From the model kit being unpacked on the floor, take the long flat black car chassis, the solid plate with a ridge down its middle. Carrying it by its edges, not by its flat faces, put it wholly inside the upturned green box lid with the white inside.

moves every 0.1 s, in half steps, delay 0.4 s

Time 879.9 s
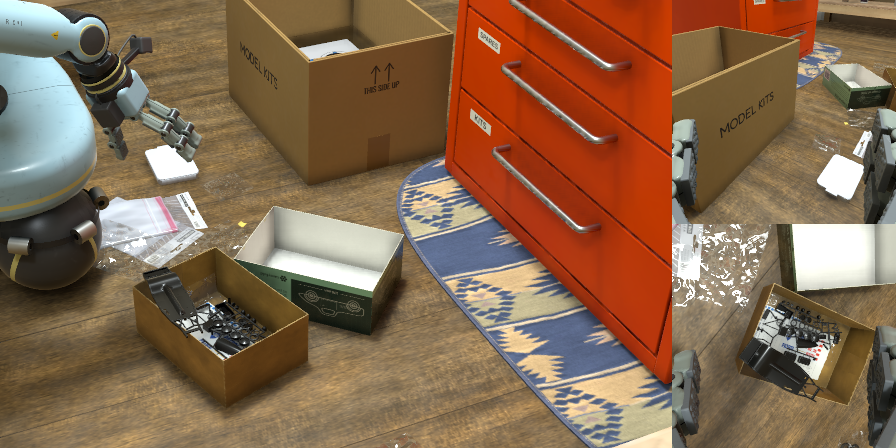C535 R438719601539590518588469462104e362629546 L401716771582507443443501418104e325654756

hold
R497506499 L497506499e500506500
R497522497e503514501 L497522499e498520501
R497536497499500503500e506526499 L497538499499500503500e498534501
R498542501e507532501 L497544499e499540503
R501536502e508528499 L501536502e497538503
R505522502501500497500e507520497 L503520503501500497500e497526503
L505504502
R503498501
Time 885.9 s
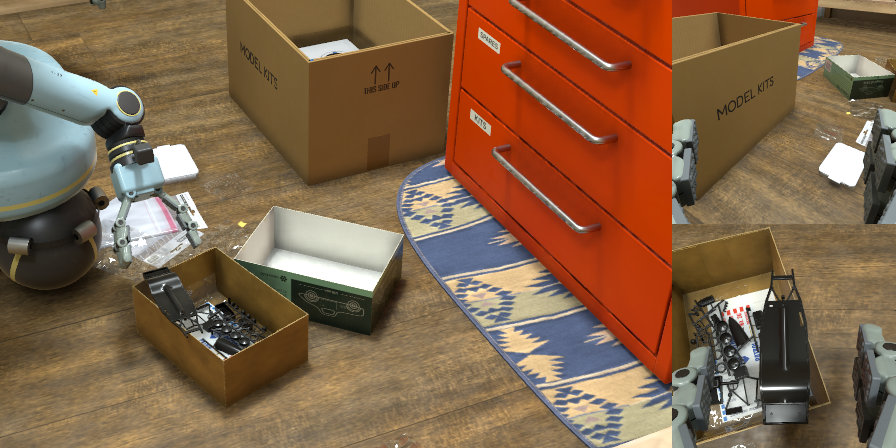C535 R439753584533569435411500455090e362666596 L401726771582507443443501418104e325664757

R500520504528502518500
R500518504524502514500
R499518503517500510500
R498518501511500506460
R498516501506500504460
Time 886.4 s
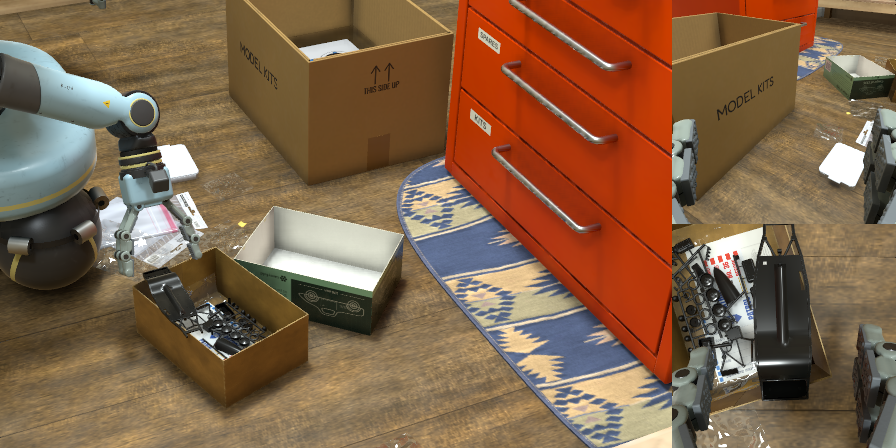C535 R439759586518589457411497455090e366665584 L401726771582507443443501418104e325664757

R500512500503500501460
R500506500500500500466
R500502500
hold
hold
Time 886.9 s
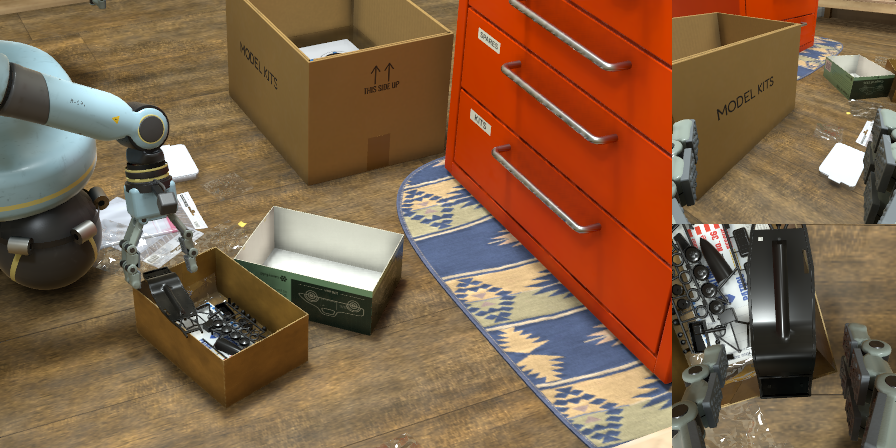C535 R438764586512594468411496455070e371665578 L401726771582507443443501418104e325664757

hold
R500500500500500500494
hold
hold
hold
R500482500
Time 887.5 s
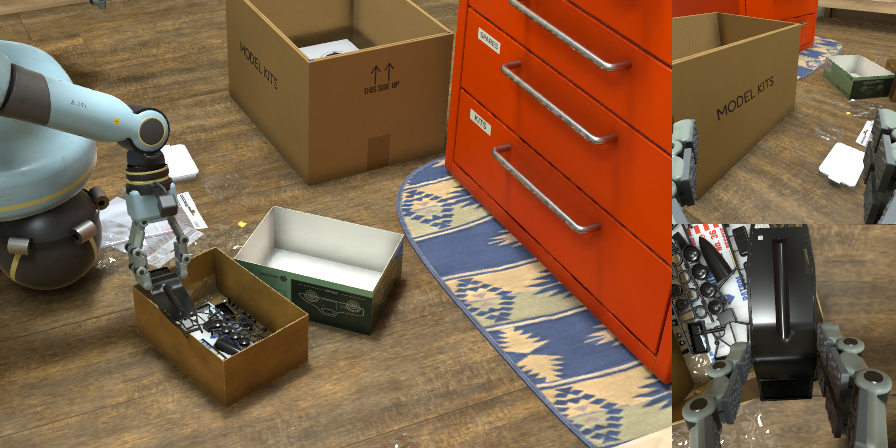C535 R438765586512594468411496455046e371666578 L401726771582507443443501418104e325664757

R503464501
R514450507500496500500
R531444515500488500500
R560454530500478500500
R584472546500470500500
R589488552498464501500
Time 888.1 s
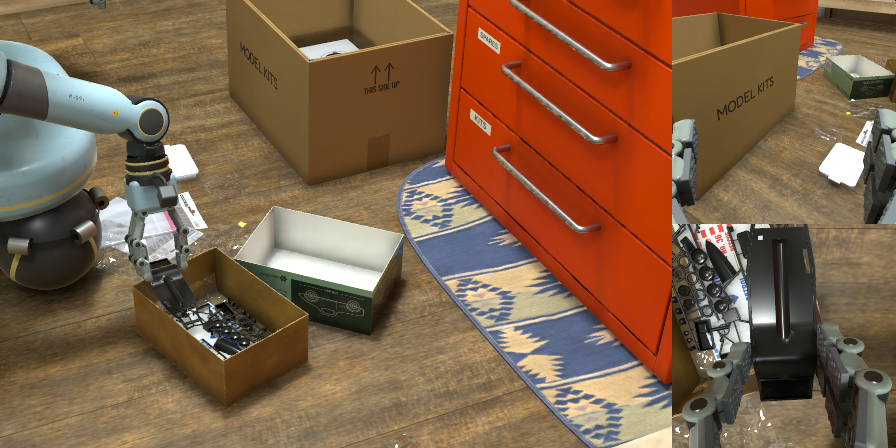C535 R439760587512594468411496455046e370665577 L401726771582507443443501418104e325664757

R586496549500462500500
R585500548501462497500
R583502548501462497500
R584506550500462500500
R584508550500462500500
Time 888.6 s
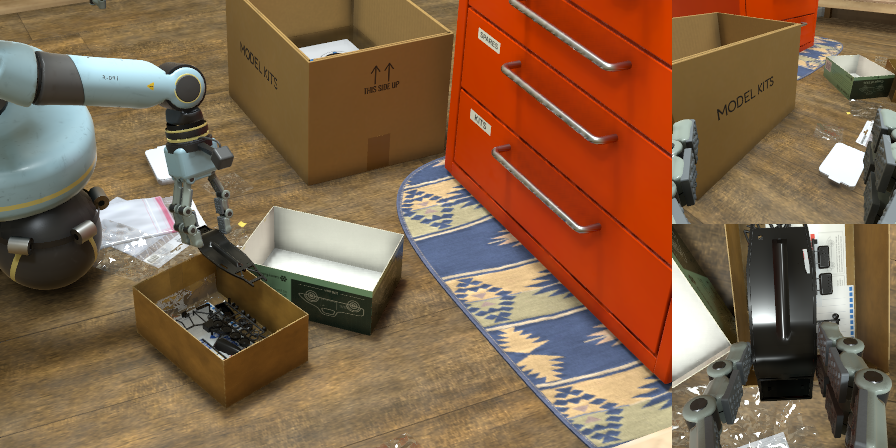C535 R458751597519594472425495434046e378669580 L401726771582507443443501418104e325664757

R580510547502466499500
R571512541502474499500
R556512532502482499500
R539510524501488497500
R521506513
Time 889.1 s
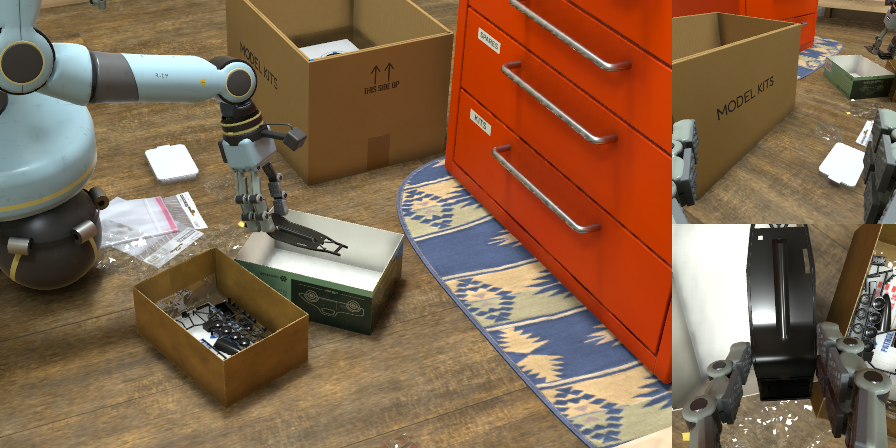C535 R479753609527594479450495413046e393675590 L401726771582507443443501418104e325664757

R506500504500500500500
hold
hold
hold
hold
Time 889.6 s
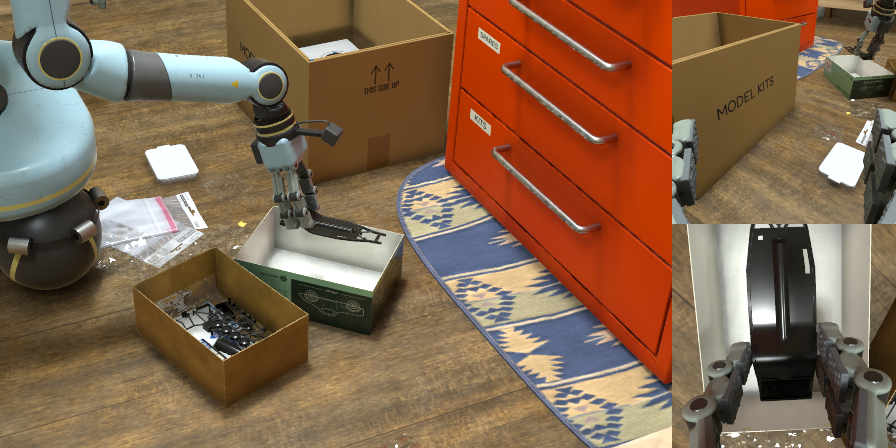C535 R492756617531594484465496407046e405676597 L401726771582507443443501418104e325664757

R497524499
R496552500
R496574502
R498582501
R498582501
R499574503
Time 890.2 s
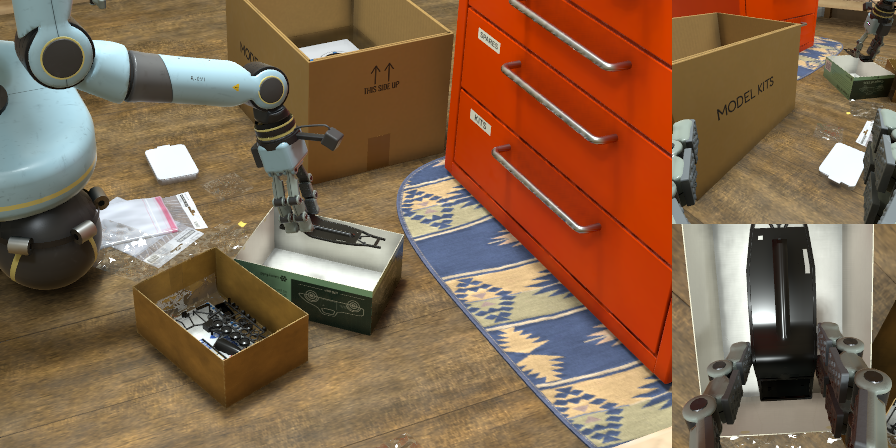C535 R492758616530594484464496407046e405676598 L401726771582507443443501418104e325664757

R498560501
R498544501
R501528502
R501518502
R498508501
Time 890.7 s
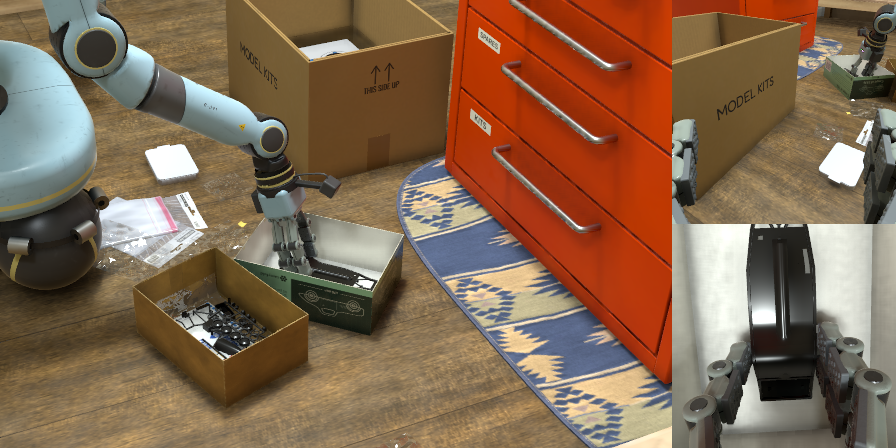C535 R492781617530594484464496407046e416676606 L401726771582507443443501418104e325664757

hold
hold
hold
R500500500499500498516
hold
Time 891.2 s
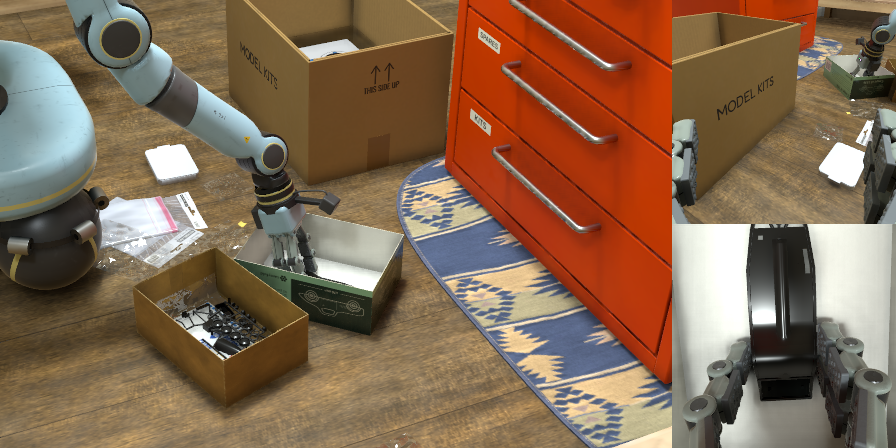C535 R492787617530594484464496407046e423674610 L401726771582507443443501418104e325664757

hold
hold
R500498500
hold
R500488500
R502470499
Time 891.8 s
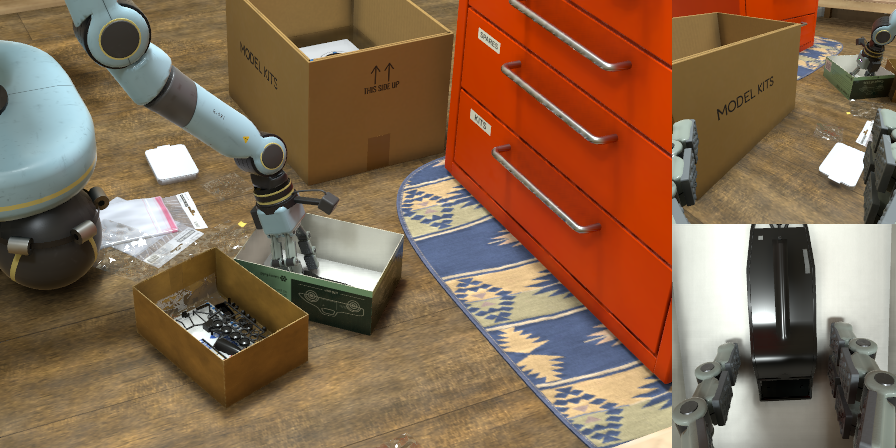C535 R492787617531594484464496407062e423674610 L401726771582507443443501418104e325664757

R501450497
R501432497
R499416498499500494500
R499408498494500483500
R494414496492500473540
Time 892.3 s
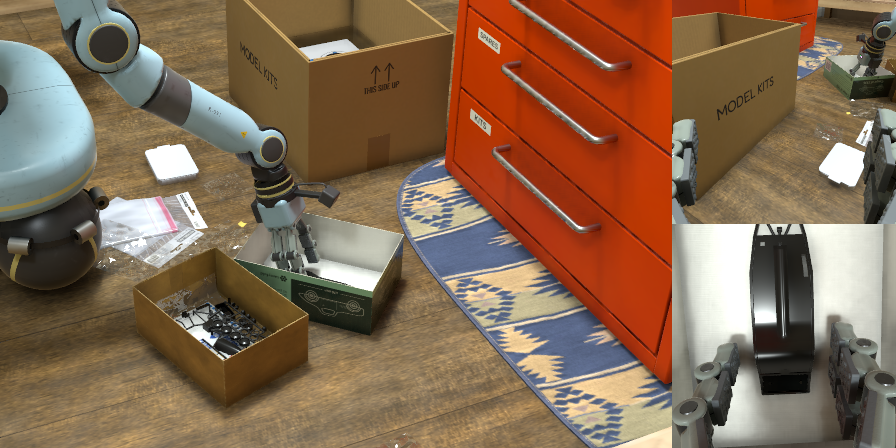C535 R492783617531594484464496407063e419675608 L401726771582507443443501418104e325664757

R489424496490500467540
R479432496489500465539
R472434495491500465500
R464440494492498467500
R461450496492498473500
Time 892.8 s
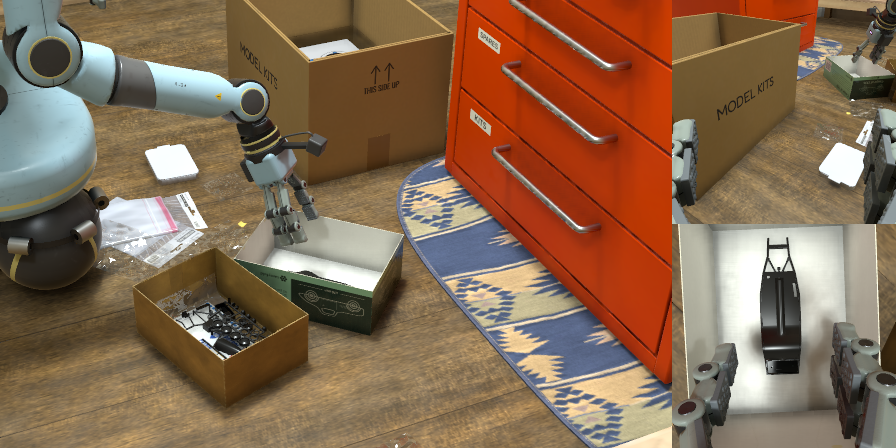C535 R491760616544588480464497407070e401677600 L401726771582507443443501418104e325664757

R470466496494500483500
R486484498
hold
hold
hold
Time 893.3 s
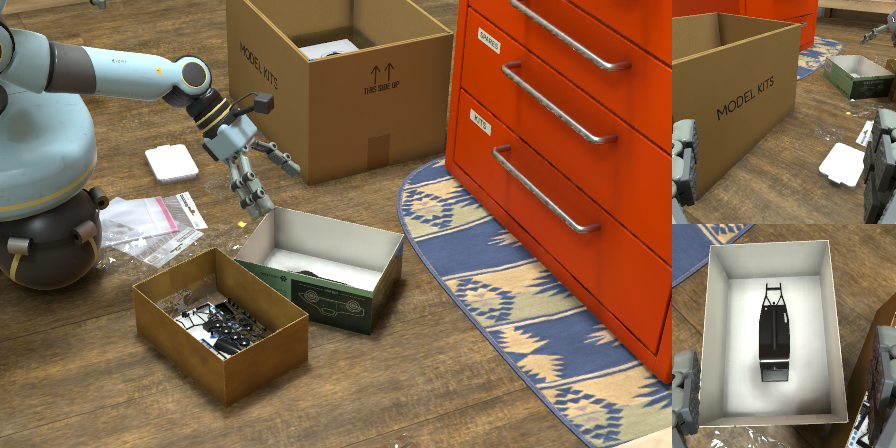C535 R482744615566571475464500407104e378673600 L401726771582507443443501418104e325664757

hold
hold
hold
hold
hold
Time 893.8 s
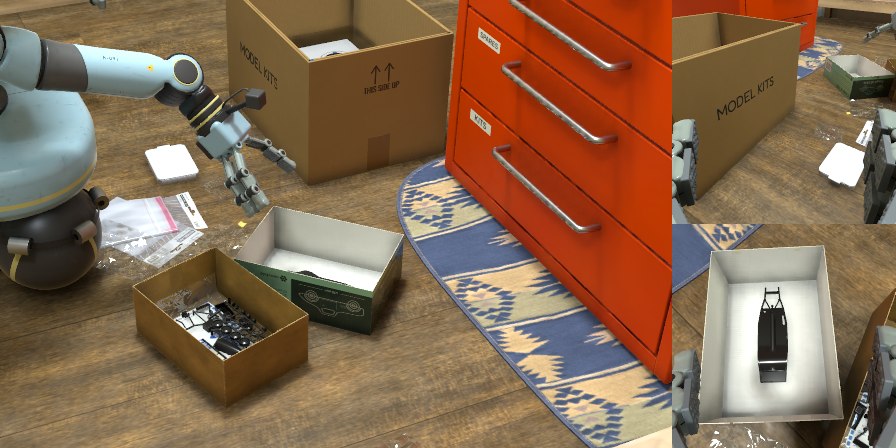C535 R481743615567569474464500407104e375673600 L401726771582507443443501418104e325664757

hold
hold
hold
hold
hold
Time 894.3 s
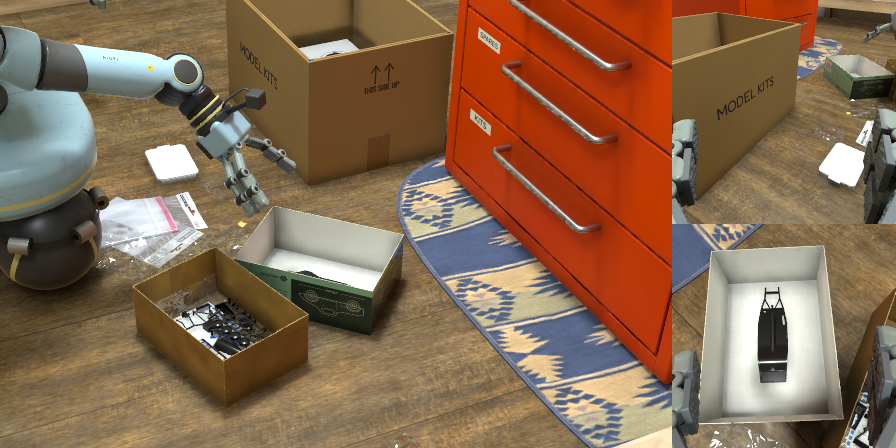C535 R481744615567569474464500407104e375673600 L401726771582507443443501418104e325664757

done
